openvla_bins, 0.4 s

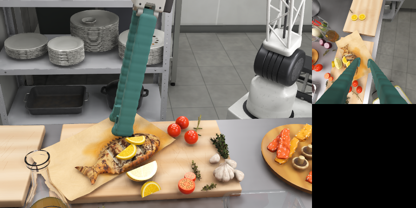R -78 36 881, -22 89 40, -18 -44 88, 40. Camera 573, 4 -83 -55

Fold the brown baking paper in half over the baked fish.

128 129 125 128 128 128 62
